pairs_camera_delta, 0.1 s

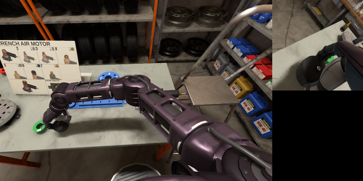R -345 152 536, 0 61 79, -95 24 -19, 52, tips 13 7 105, 20 72 106, 5 71 105, -8 34 48, -18 34 44. Base. Camera 582, 0 -61 -79

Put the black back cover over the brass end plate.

position x=+43 y=-32 z=-19 rotation rx=-0.1 ry=-3.7 rz=-4.7 grip=-15 thumb thumb_x=+1 thumb_y=+19 thumb_z=-2 index index_x=-1 index_y=-11 index_z=+0 middle middle_x=+0 middle_y=-9 middle_z=-1 ring ring_x=+0 ring_y=+0 ring_z=-1 little little_x=+1 little_y=+0 little_z=+0 | base forward=+0 left=+0 turn_left=+0.0
